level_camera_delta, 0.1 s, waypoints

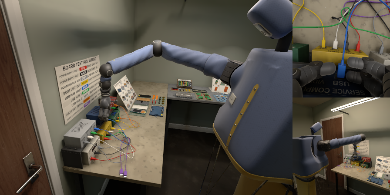R -266 586 971, -3 100 -4, -9 -4 -99, 20, tips 0 -22 159, 15 20 160, -15 21 160. Base. Camera 739, 2 38 92, 100 -5 0

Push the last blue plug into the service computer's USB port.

R515476498503504498501t500500500i500500500m500501500 B500500500
